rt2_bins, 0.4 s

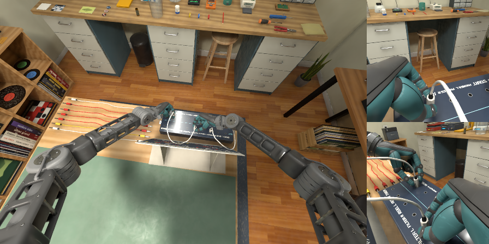R 544 -70 72, -28 56 -78, 89 46 2, 6, tips 16 32 124, 16 62 125, 6 45 63, -10 43 56. L 624 59 72, -7 -54 -84, -99 15 -1, 6, tips 16 -33 123, 16 -62 125, 7 -45 62, -10 -43 56. Base. Head 0 65. Camera 221 0 839, 42 0 -91, 0 -100 0

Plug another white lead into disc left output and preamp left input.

0 133 117 146 128 128 128 224 127 126 128 127 128 128 128 127 132 128 126 132 129 139 147 128 128 128 227 128 129 129 128 128 128 128 129 133 128 130 133 128 128 128 128 128
